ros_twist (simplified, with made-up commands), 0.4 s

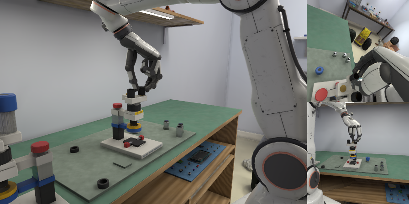R 561 40 248, 7 1 -100, -22 -97 -3, 19, tips 21 46 176, 34 88 178, 9 85 177, -15 61 79, -31 59 72. Base. Camera -117 462 359, 80 -56 -21, -57 -82 1

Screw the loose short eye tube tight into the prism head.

twist: {linear: {x: 0.000, y: -0.001, z: -0.001}, angular: {x: -0.01, y: 0.01, z: 0.18}}
gripper: {position: 0.024}
thumb: {thumb_x: 0.001, thumb_y: -0.015, thumb_z: 0.003}
index: {index_x: 0.001, index_y: 0.014, index_z: 0.003}
middle: {middle_x: 0.000, middle_y: 0.013, middle_z: 0.003}
ring: {ring_x: 0.000, ring_y: 0.000, ring_z: 0.000}
little: {little_x: 0.000, little_y: 0.000, little_z: 0.000}
cmd_vel: {linear: {x: 0.000, y: 0.000}, angular: {z: 0.000}}
